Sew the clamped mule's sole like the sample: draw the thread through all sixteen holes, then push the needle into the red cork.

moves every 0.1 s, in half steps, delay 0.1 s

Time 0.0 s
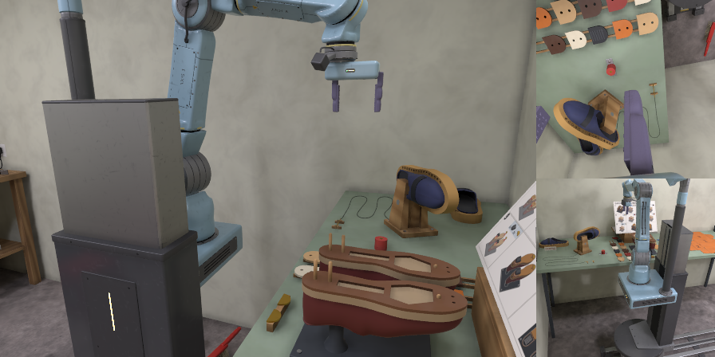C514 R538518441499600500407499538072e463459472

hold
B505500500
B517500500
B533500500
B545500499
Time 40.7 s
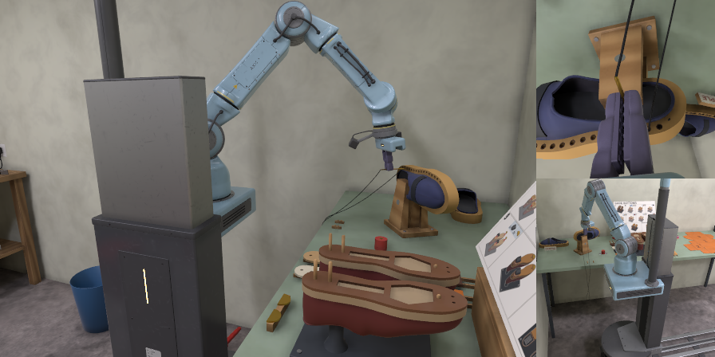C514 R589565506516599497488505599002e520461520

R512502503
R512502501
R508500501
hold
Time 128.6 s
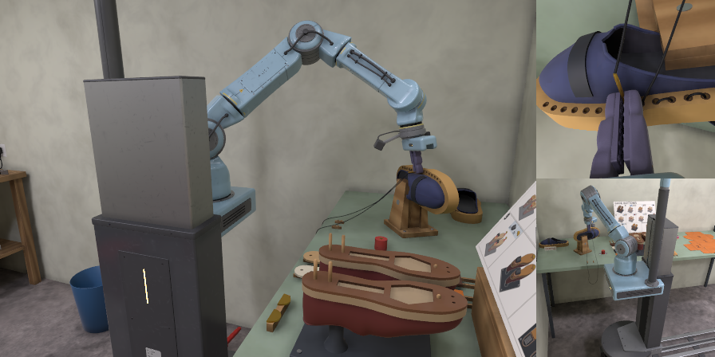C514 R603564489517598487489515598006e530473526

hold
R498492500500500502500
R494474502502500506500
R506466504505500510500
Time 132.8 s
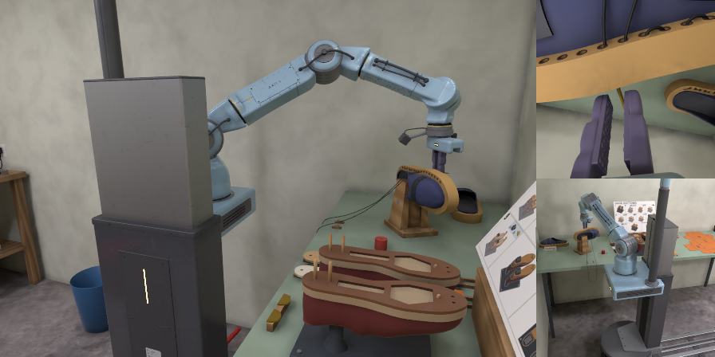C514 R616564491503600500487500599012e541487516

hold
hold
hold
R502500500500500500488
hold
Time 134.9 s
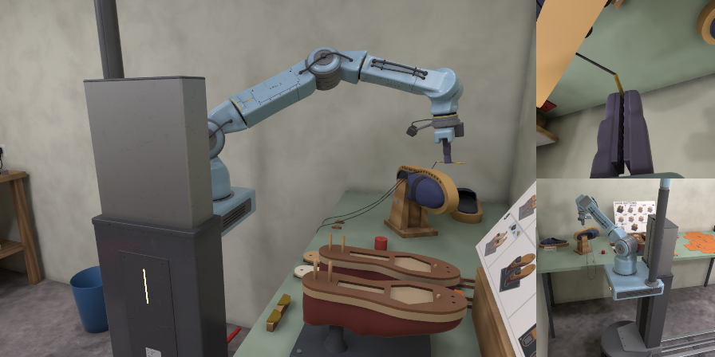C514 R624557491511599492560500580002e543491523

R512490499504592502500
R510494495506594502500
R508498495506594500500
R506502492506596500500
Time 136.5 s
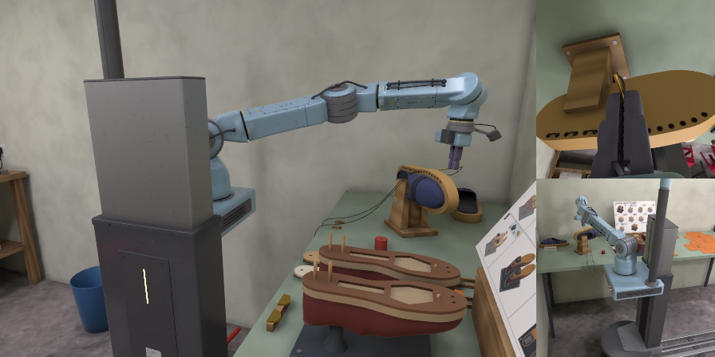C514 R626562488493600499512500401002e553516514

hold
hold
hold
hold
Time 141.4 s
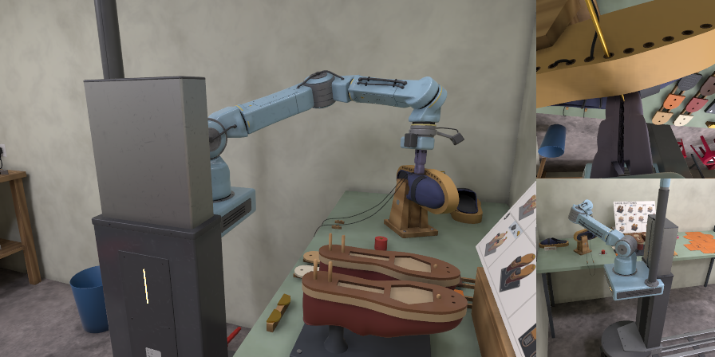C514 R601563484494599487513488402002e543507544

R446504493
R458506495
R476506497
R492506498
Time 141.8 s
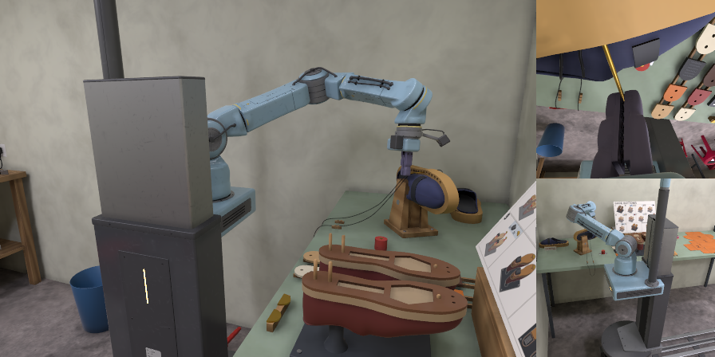C514 R591564483494599487513488402001e539503549

R498502500500500500510
R500502500500500500506
hold
hold
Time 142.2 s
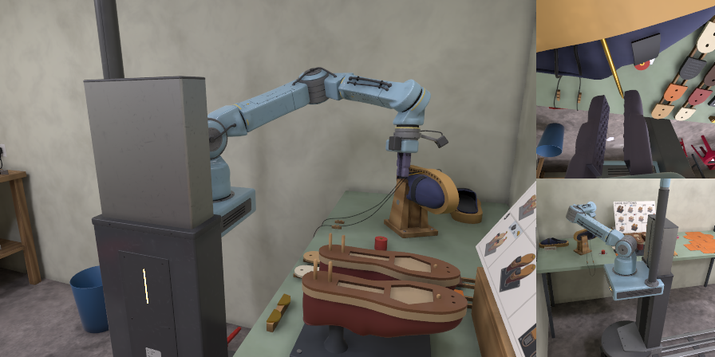C514 R591565483494599487513488402012e539504549

R502498500
R512494499
R526492500500500496500
R544496503500500494500
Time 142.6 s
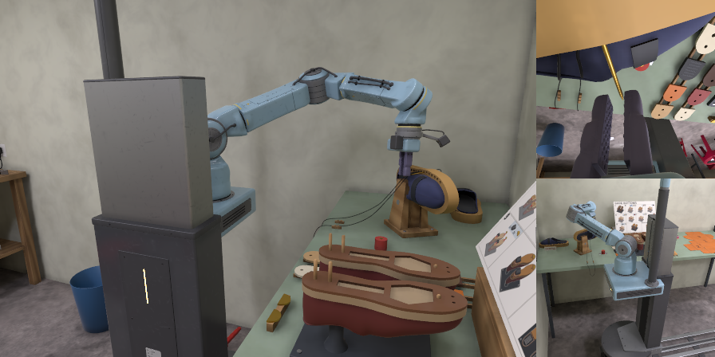C514 R593564483494599487513488402012e540504549

R552498505501500492500
R544500507500500494500
R526500508500500496500
R512500505
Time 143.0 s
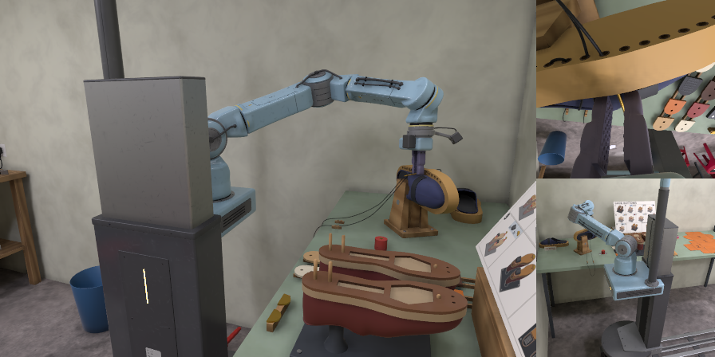C514 R602564484499599488513488402012e542506545

hold
hold
hold
hold
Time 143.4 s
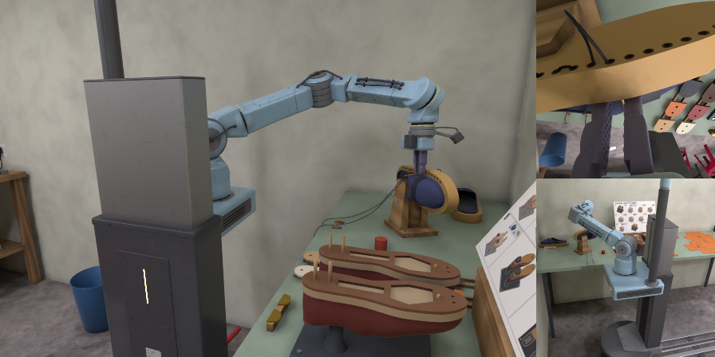C514 R603564484499599488513488402012e543506545

hold
hold
R500500500500500500488
hold
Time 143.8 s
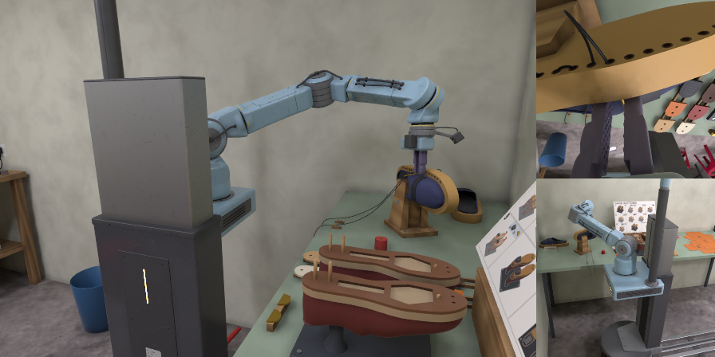C514 R603564484499599488513488402012e543506545

hold
hold
hold
hold
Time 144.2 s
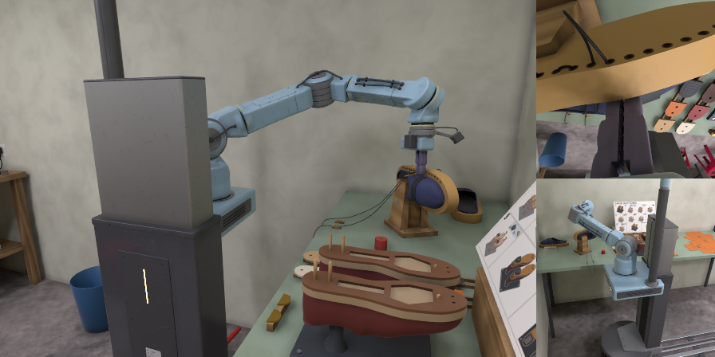C514 R603564484499599488513488402002e543506545

hold
Re496482494
Re493464486
Re491458481
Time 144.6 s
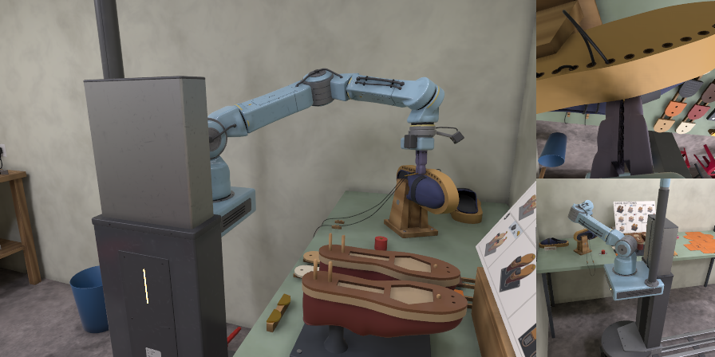C514 R603564484499599488513488402002e542502543

Re491460479
Re491460477
Re492462475
R498500500500500504500e493472478
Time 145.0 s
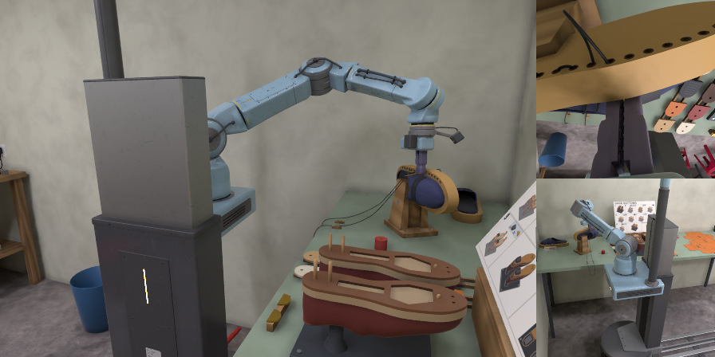C514 R603564484499599488513488402002e540494539

R492498499499500512500
R482498497499500516500
R470498496497500516500
R456494495499498512500
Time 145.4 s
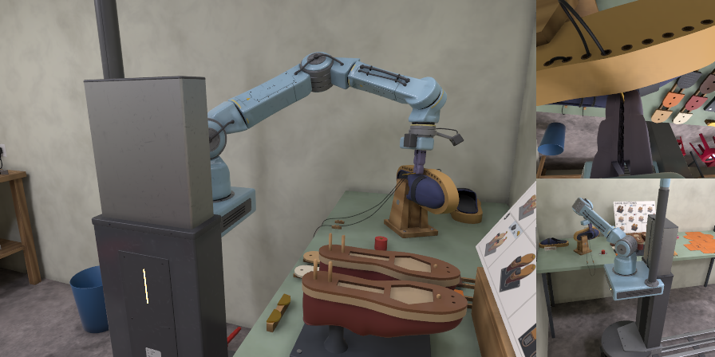C514 R599563484489598486514488402002e540493537

R444488494504494502500
R428484499508488497500
R413482519510482493500
R411484547510476493500
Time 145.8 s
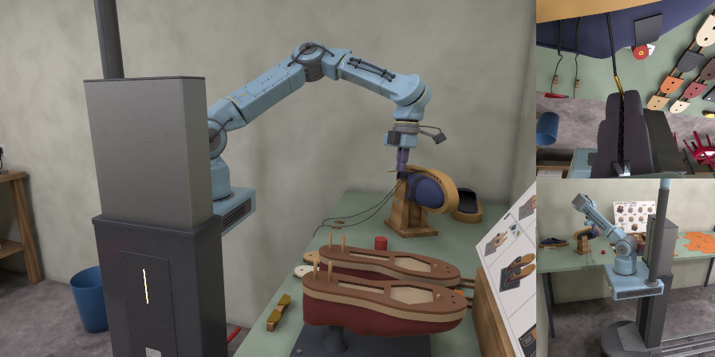C514 R586561484491599490521492402002e535485539

R415486577508474495500
R420488597506472498500
R425490604504472498500
R425490606504474498500
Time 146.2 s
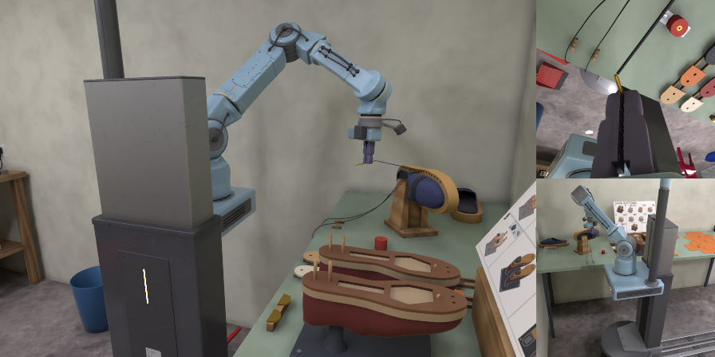C514 R568558501496600494540496408002e517470548

R423490605506474498500
R425492606506472498500
R423492607506472498500
R425490610506472500500
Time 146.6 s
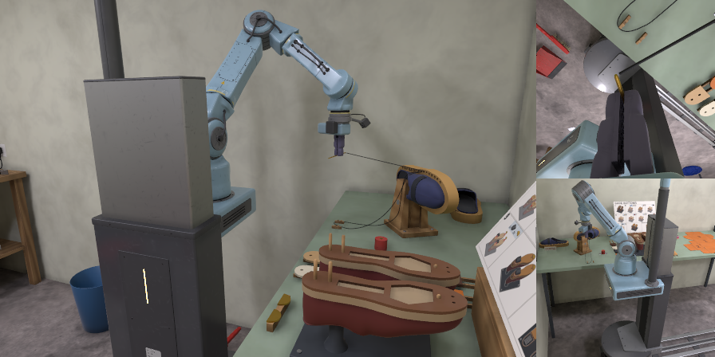C514 R552556523500600497557498418002e496459556

R425490608504472500500
R423490609504470500500
R423490609502472502500
R423490607502472502500
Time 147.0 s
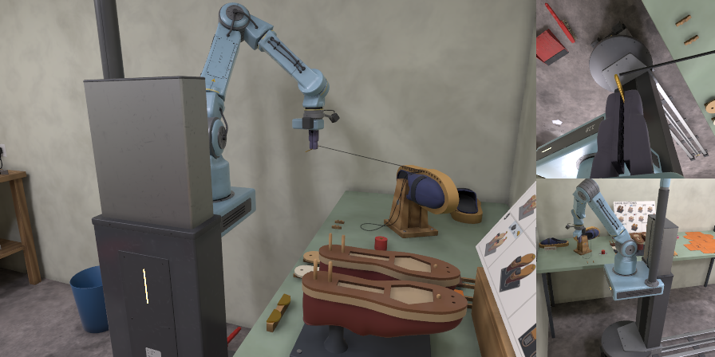C514 R536554546501600500573499432002e475453559

R421490609502470502500
R417490607500470500500
R411490603500472500500
R404490594502472502500
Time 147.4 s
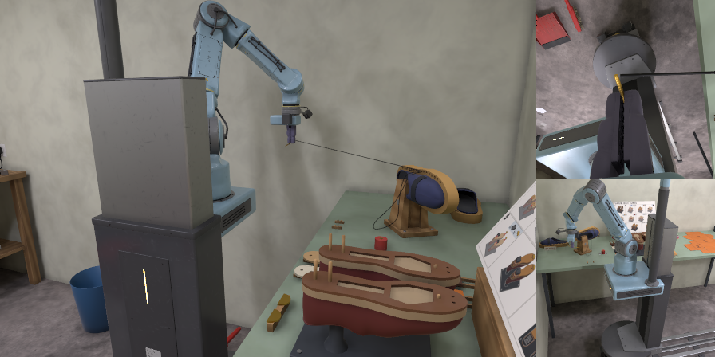C514 R516552570501600499587499450002e452451560

R401490584502472502500
R393490579502470500500e434490472
R385490573502470500500
R382488561502472502500
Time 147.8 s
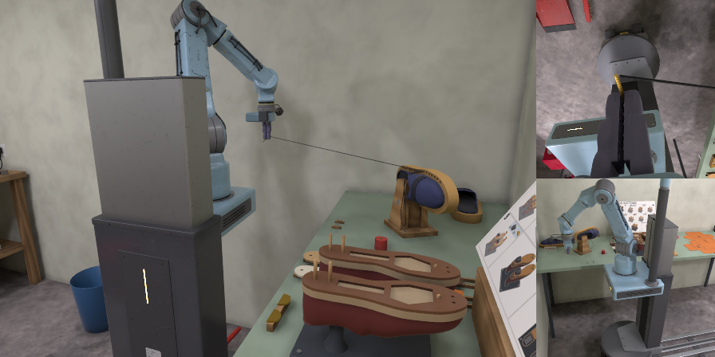C514 R494550586500600500595499470002e437449554

R378488552500472502500
R377490542500472500500
R374490530500472500500
R372490520502472502500
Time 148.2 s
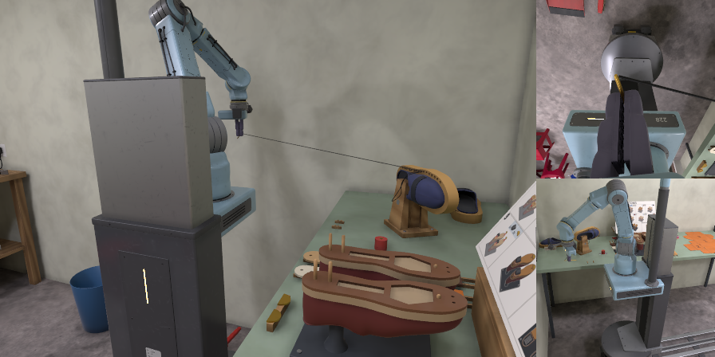C514 R471548594501600499599499488002e427448548

R371490512502472502500
R370490502500472500500
R370490494500472500500
R371490488500472502500
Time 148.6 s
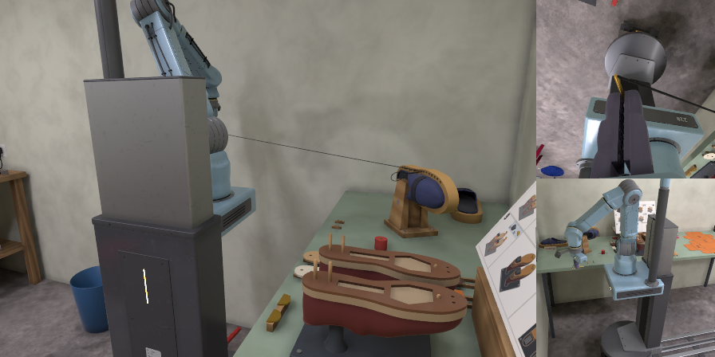C514 R443546595501600500600499509002e417447536

R371490486500472502500
R373490484500472502500e463508454
R377492484500472500500e462512460
R385492487500474500500
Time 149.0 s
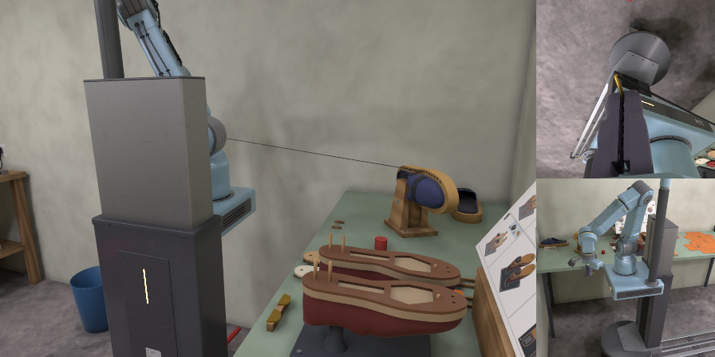C514 R415544592500600500596500529002e409448525

R404492490500480502500
R422494491500484502500
R444496492500488500500
R466498496500492500500e479510491
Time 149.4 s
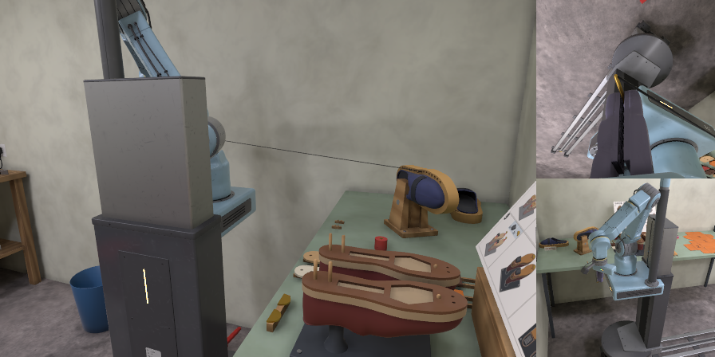C514 R396542589500600500590500543002e403450519

R486500499
hold
R500500502
hold
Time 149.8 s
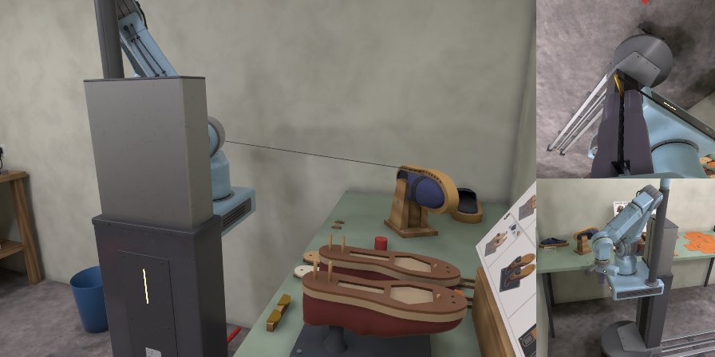C514 R393542589500600500589500545002e400452518

R508500502500498500500
R526502506500496500500
R550502507500492500500
R570504508500490500500
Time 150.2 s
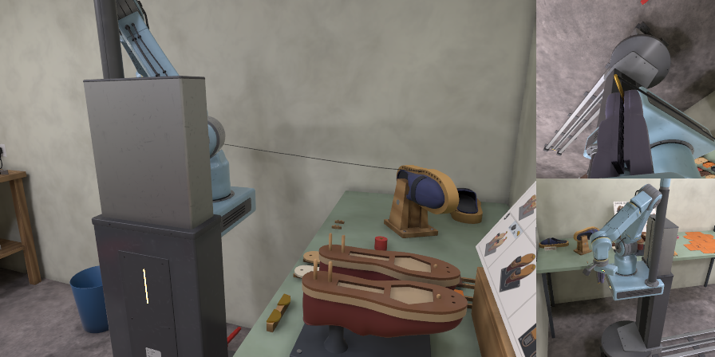C514 R397543590500600500588500547002e401451519

R589506512500488500500
R607506515500484500500
R619506517500482500500
R627508516500482500500
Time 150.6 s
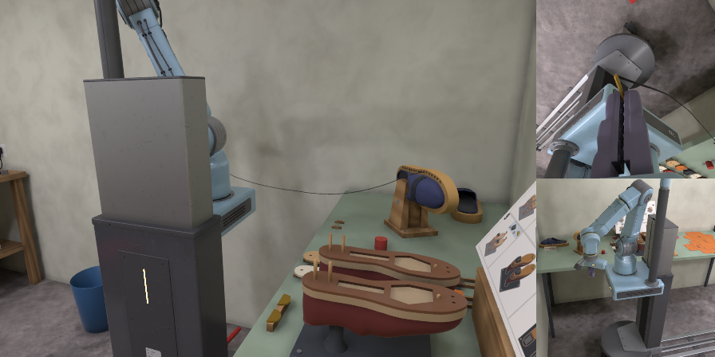C514 R417544592500600500583501556002e410447524

R629508516500482498500
R629506514502482498500
R630508510500482500500
R628508506500482500500
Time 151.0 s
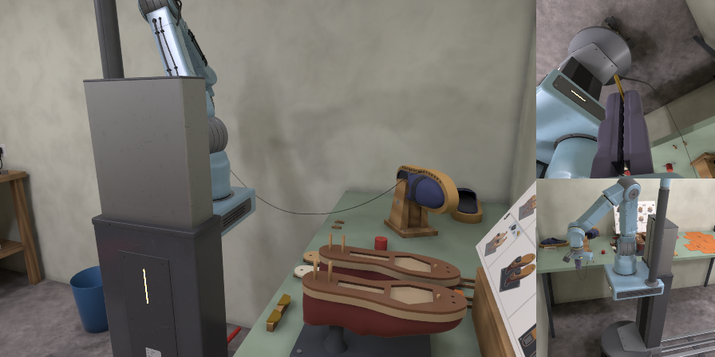C514 R445545596500600500574500567002e423444533

R626508498500480498500
R629506486500480498500
R628506476500482498500
R624508466500482500500
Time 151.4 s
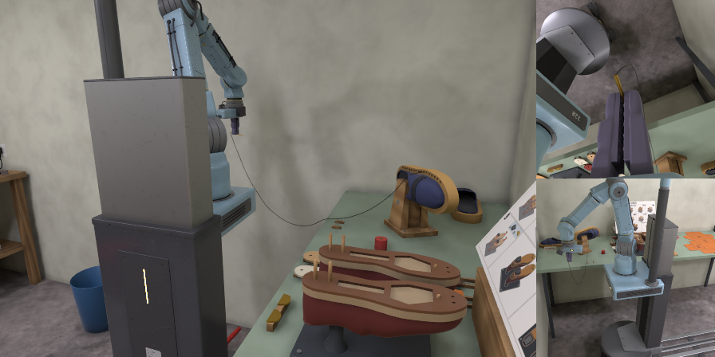C514 R473547594500600500563500577002e435444542

R619508457500482500500
R620506447500480498500
R614506437500480498500
R607508429500482500500
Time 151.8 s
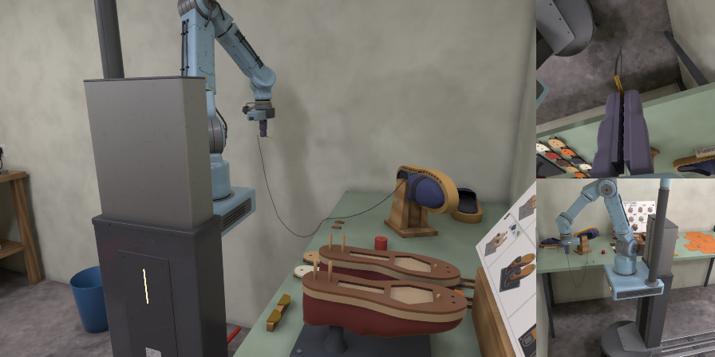C514 R499549584500600500551500586002e449444546

R601508420500482500500
R598508412500482498500
R588506407498482498500
R582508399498480498500
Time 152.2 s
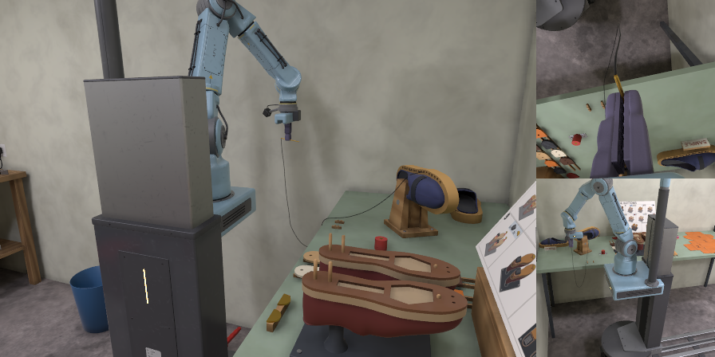C514 R521550566500600500539500592002e463444545

R575508394500480500500
R567506390500482500500
R563506388498482498500
R563508388498480498500
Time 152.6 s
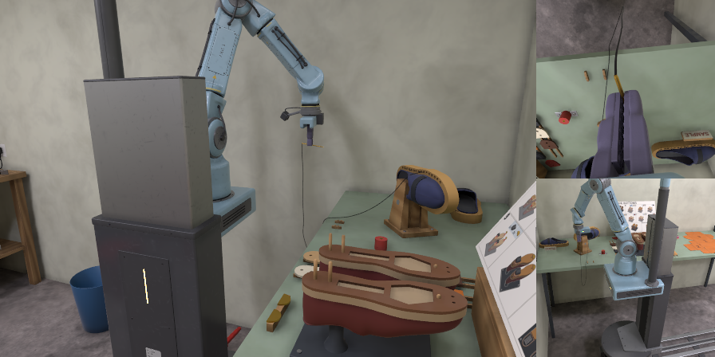C514 R538552540500600500523500597002e480444538

R565508386498480500500
R565506384500482500500
R563506384500482498500
R563506386498480496500e564520464
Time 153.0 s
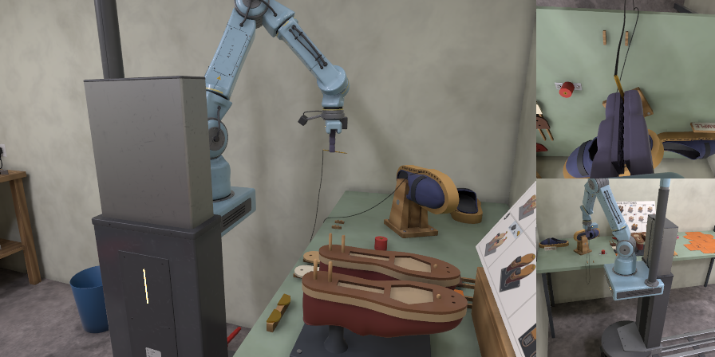C514 R551554518500600500511500599002e491446533

R563508388498480494500e563524460
R563508388501482492500e561524448
R567508388501482490500e562526440
R573510394501482490500e562530438
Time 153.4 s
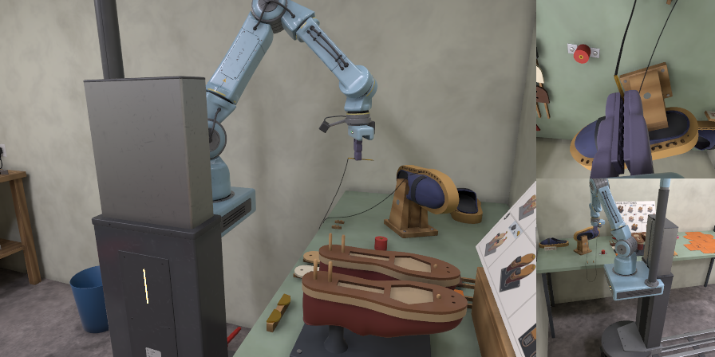C514 R564555494504600501497499600002e505451523

R579518417503484488500e562536444
R583528455503490486500
R581530491503496486500
R570524506503500490500
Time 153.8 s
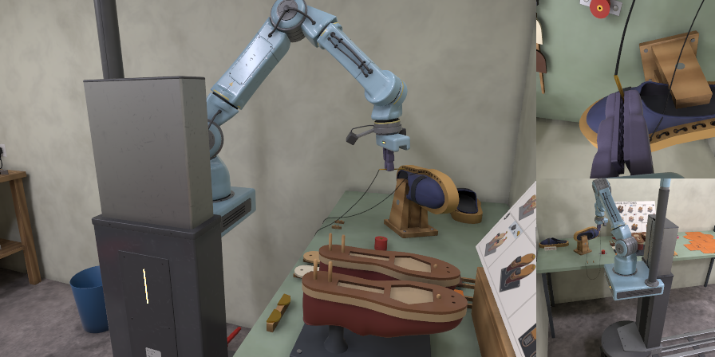C514 R584561479513599504487498599002e521461511

R552516509
R533508510500500496500
R520504507
hold
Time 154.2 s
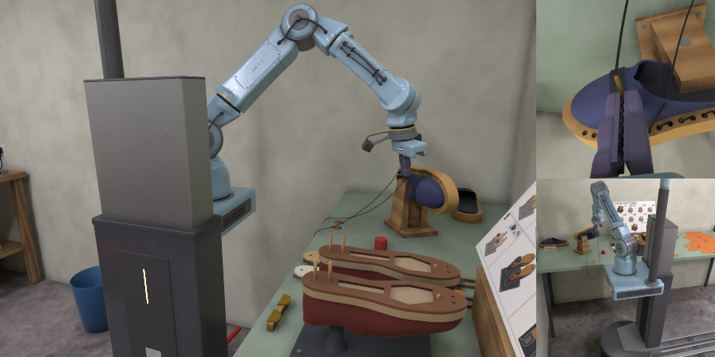C514 R592563481516599504487498599002e525465511

hold
hold
hold
R506498500500500502500
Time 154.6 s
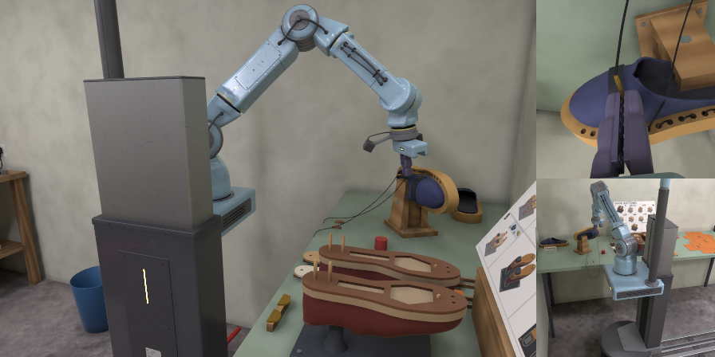C514 R592563481516599504487498599002e525465511

R512498503
R514500503
R514500503
hold
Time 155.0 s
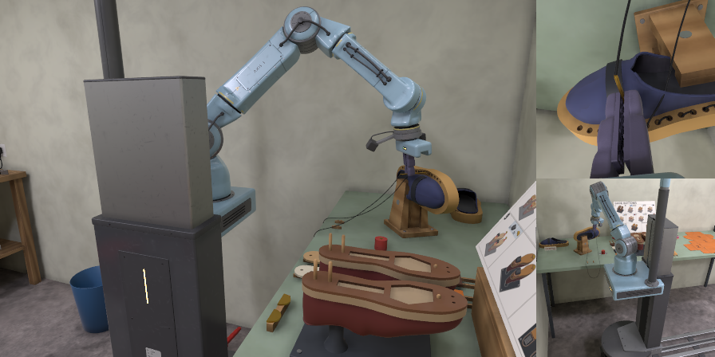C514 R594563481515599504487498599002e527467511

hold
R500500500
hold
hold
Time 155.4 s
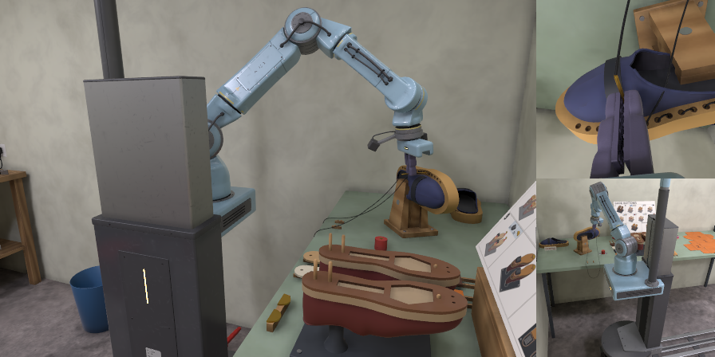C514 R595563481515599504487498599002e527467511

R514500501
R530500504
R536500504
R534500504
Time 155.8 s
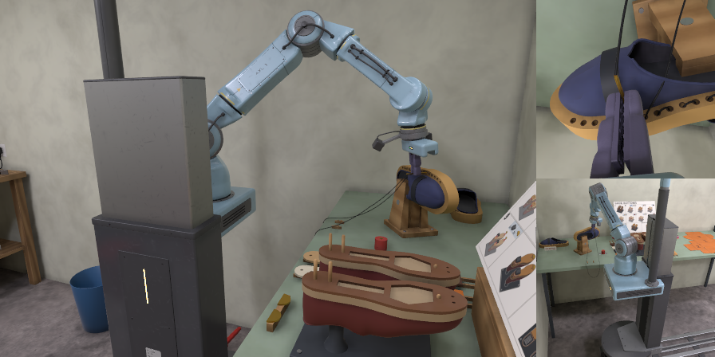C514 R600563482515599504487498599002e530470512

R524500502
R512502501
hold
R500500500500500500510
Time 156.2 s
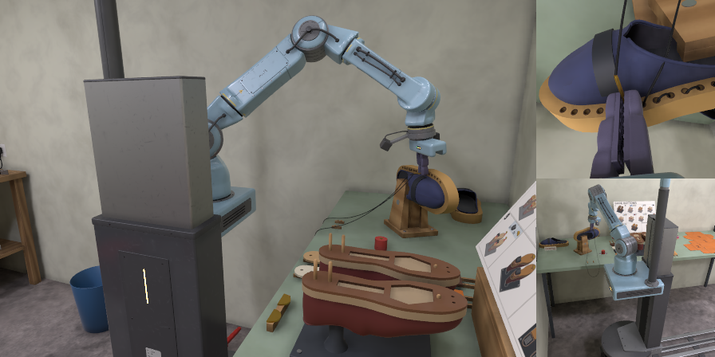C514 R603563482515599504487498599002e532472512

R502500500500500500506
hold
hold
R498496500500500502500
